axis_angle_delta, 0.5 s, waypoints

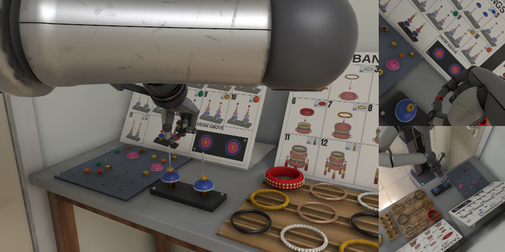R 453 -153 914, 2 14 -99, 99 -13 0, 2, tips 15 28 90, 15 48 91, 6 37 56, -8 35 50. Base. Camera -114 -461 1143, 86 42 -29, 43 -90 -3

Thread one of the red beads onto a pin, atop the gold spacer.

position: -1.1 -6.5 0.3; rotation: -0.26 0.93 -0.26 0.1; gripper: 0.0; thumb: 0.0 0.3 -0.1; index: 0.0 -0.2 -0.1; middle: 0.0 0.0 0.0; ring: 0.0 0.0 0.0
base: 0.0 0.0 0.0
